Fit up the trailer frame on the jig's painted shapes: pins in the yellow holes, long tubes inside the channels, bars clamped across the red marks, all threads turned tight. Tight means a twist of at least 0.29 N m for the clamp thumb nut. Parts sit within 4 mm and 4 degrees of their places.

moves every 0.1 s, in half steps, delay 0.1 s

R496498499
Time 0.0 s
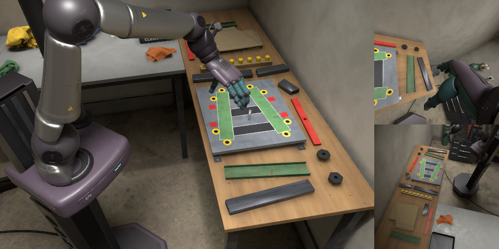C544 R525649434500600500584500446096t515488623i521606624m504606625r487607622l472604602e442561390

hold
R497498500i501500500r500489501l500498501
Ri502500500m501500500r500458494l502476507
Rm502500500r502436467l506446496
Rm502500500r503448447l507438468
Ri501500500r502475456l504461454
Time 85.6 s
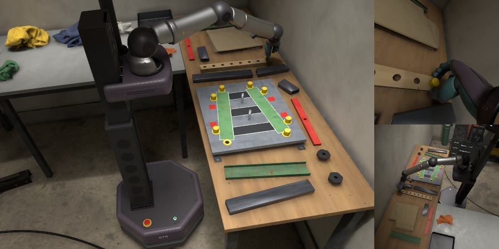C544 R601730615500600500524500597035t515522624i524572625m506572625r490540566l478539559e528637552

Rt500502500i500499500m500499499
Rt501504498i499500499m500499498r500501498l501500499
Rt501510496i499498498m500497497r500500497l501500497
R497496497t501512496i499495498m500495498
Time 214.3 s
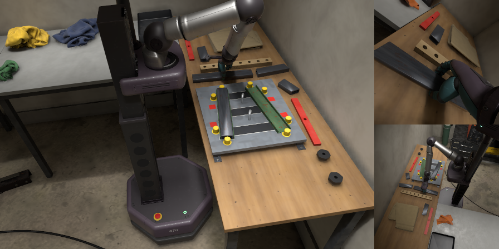C544 R537737586501600500493501600044t515518624i524577625m506577625r491540559l479539553e549613508

R498496499
R498492499502500501500
R498488499r499501499l500501499
R498484499
R497478497
R497470497r500501499
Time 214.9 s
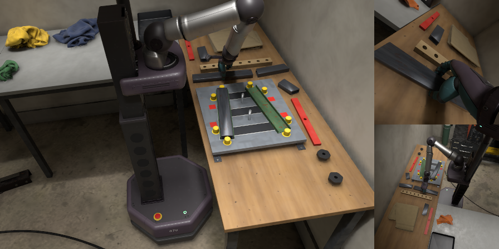C544 R537736586500600500493500600044t515517625i524577625m506577625r490541557l478541552e549613507

R498466499
R501464496500502500500
R507446485500508500500
R514434470498514499500
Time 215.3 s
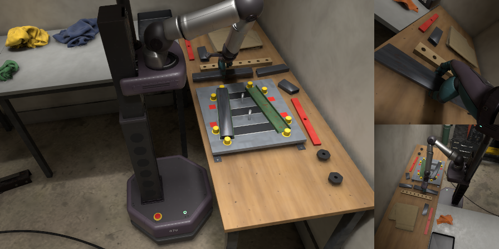C544 R537733586500600500493500600044t515517625i524576625m506576625r490542556l478542551e548610506

R524426450497524500500
R532428433497532500500
R541432420497540500500
R546440414497544500500
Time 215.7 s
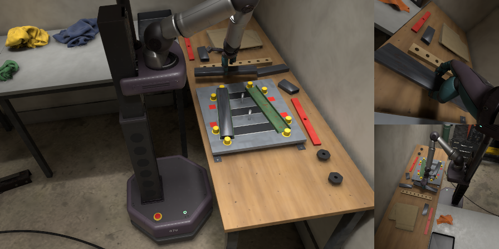C544 R540723579500600499506501600044t515517625i524576625m506577625r490542556l478542551e542599500

R547452409496546502500
R547462409496546502500
R547472409494546500500
R549478410494546500500
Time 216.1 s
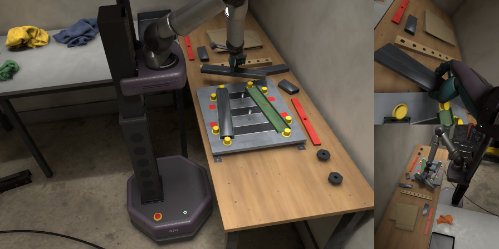C544 R549715564499600497532503595044t515517625i524576625m506576625r490542556l478542551e532589491

R549482410496544502500
R550484409496544502500
R549486408496546502500
R547486409496546502500
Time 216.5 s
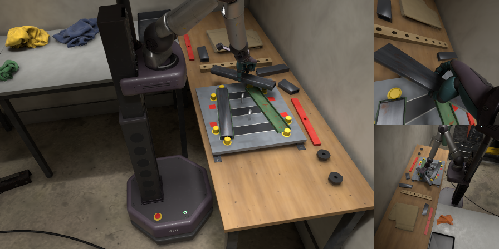C544 R557714548496600495556506582044t515517625i524576625m506577625r490542556l478542551e526584486

R544486417497542503500
R540486424497538503500
R534488437497530503500
R528490448497526500500
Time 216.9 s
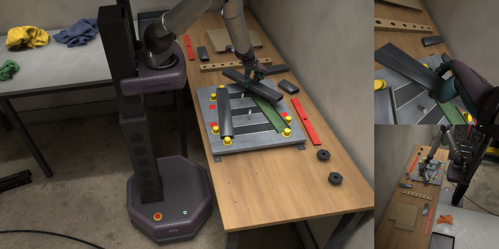C544 R565713533493600495576509565044t515517625i524576625m506577625r490542556l478542551e522582483

R527492449497526500500
R528496445499528502500
R534502437497532503500
R537508431497534503500
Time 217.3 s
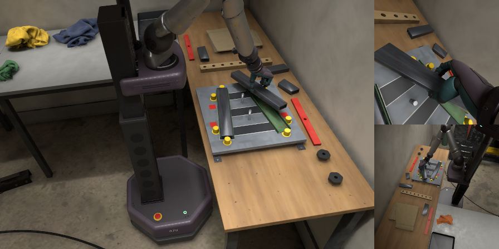C544 R571713524491599495585510551044t515517625i524576625m506577625r490542556l478542551e522581484

R534510435497532503500
R529508443499528502500
R521504460499520502500
R513500475500512500500
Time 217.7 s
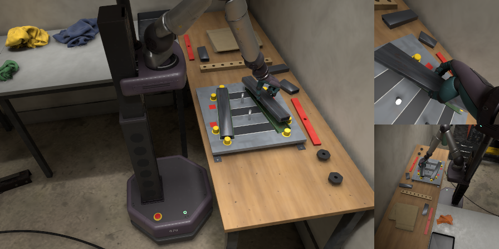C544 R577717513488599496593513534044t515517625i524576625m506577625r490542556l478542551e524583484

R506494487498506499500
R501492496
hold
R499490502500500500500
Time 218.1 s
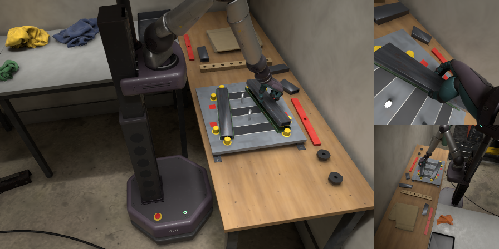C544 R579718509488599496595513529044t515517625i524577625m506577625r490542556l478542551e525584484

hold
hold
R497490500
R499492502
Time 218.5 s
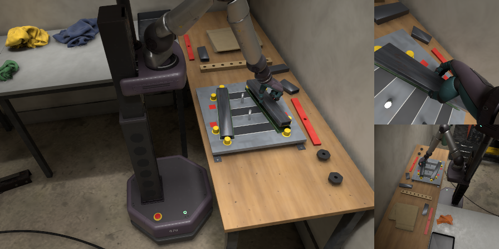C544 R579718510488599496595513529044t515517625i524577625m506577625r490542556l478542551e525584484

R499494502
R499496502
R497498500
R497502500
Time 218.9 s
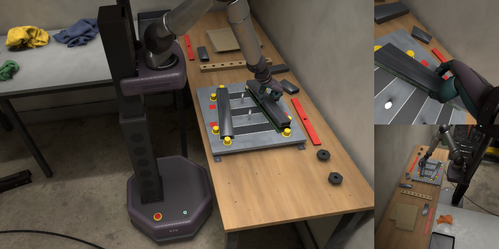C544 R579719510488599496595513529044t515517625i524577625m506577625r490542556l478542551e525584484

R497502500e505514491
R500504500e506516492
R500502500e507516495
R499498502502500501500e504508501
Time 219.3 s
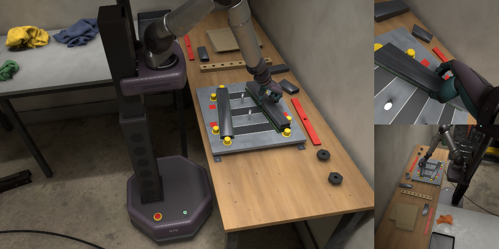C544 R579721510488599496595513529044t515517625i524577625m506577625r490542556l478542551e526586483

R497494500e503506505
R497490500e500502506
hold
hold
